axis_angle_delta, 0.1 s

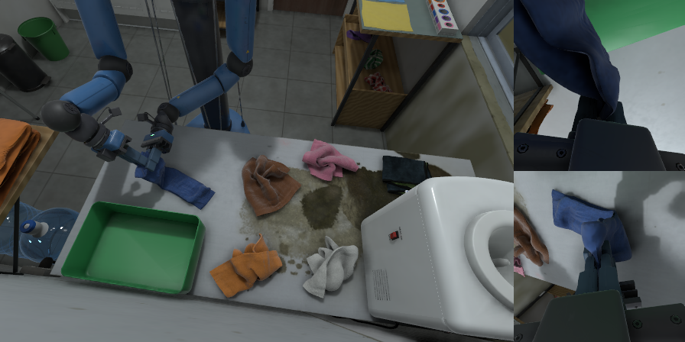R 514 -27 893, -2 50 -86, 2 -86 -51, 6. L 519 -11 868, 100 3 0, -2 86 50, 11. Base. Camera 824 367 1540, -45 -5 -89, -14 99 2

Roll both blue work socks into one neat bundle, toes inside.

right position: 0.0 -0.1 0.0; rotation: -0.86 0.09 0.49 0.3; gripper: 0.0
left position: 0.0 -0.1 -0.1; gripper: 0.5
base: 0.0 0.0 0.0
